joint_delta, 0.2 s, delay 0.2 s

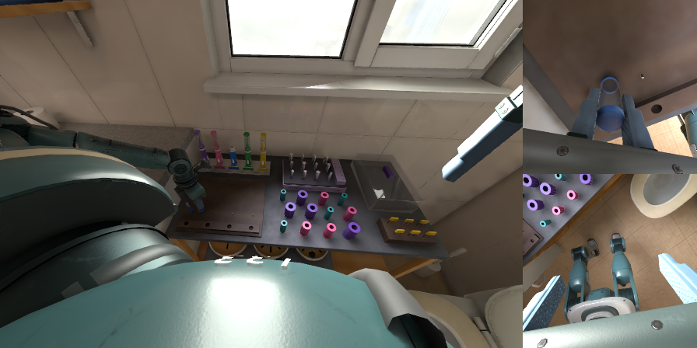R joints 133 39 -95 113 -51 98 -105, 328 -129 468, 0 0 -100, 0 -100 0, 110. L joints 45 91 -83 114 72 -55 17, 283 438 56, 0 0 -100, -21 -98 0, 25. Torso joints 445. Base. Head 32 47. Camera 97 42 605, 58 36 -73, 53 -85 0

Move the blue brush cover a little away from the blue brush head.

R500500500499500500500500 L521489530514513448512497 B500500500
